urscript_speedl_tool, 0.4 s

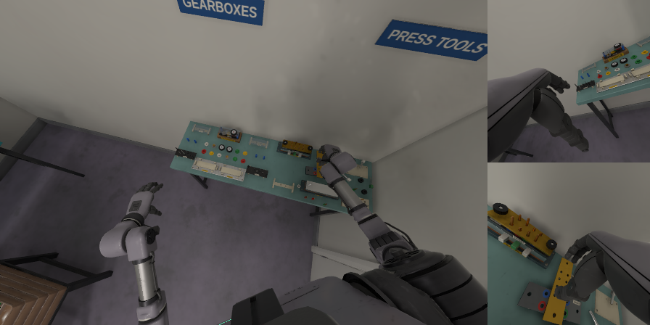R 415 816 344, 1 100 0, 26 0 97, 58, tips 15 10 124, 24 83 126, 5 83 125, -14 84 122, -36 83 109. L -353 702 107, 2 97 23, 10 23 -97, 96, tips 15 12 123, 26 -105 124, 5 -106 125, -16 -106 122, -40 -102 103. Base. Camera 932, 0 93 36, 100 0 0

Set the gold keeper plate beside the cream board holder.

speedl(in_tool([0.000, 0.000, 0.000, 0.00, 0.00, 0.00]), a=5) # right
rq_move(100) # right
set_thumb([0.000, 0.000, 0.000]) # right
set_index([0.000, 0.000, 0.000]) # right
set_middle([0.000, 0.000, 0.000]) # right
set_ring([0.000, 0.000, 0.000]) # right
set_little([0.000, 0.000, 0.000]) # right
speedl(in_tool([0.000, 0.000, 0.000, 0.00, 0.00, 0.00]), a=5) # left
rq_move(0) # left
set_thumb([0.000, 0.000, 0.000]) # left
set_index([0.000, 0.000, 0.000]) # left
set_middle([0.000, 0.000, 0.000]) # left
set_ring([0.000, 0.000, 0.000]) # left
set_little([0.000, 0.000, 0.000]) # left
set_base([-0.060, -0.107, 0.272])
